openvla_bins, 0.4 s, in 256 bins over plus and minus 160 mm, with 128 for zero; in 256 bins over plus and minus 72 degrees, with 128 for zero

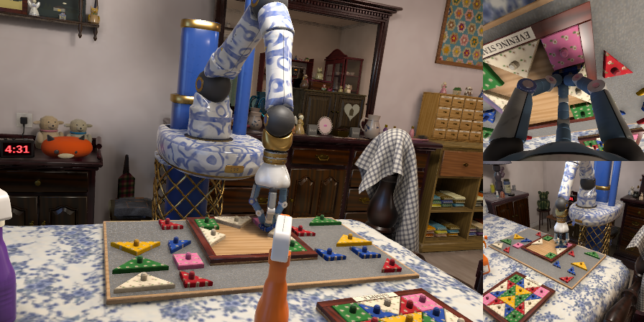R 66 149 1037, -10 98 19, 88 18 -45, 3, tips 0 -11 146, 8 5 145, -8 5 145. Base. Camera 388, 10 -98 -20

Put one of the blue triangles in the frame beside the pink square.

130 129 130 128 128 128 0 128 128 128 128 128 128 128 128 128 128 128 128
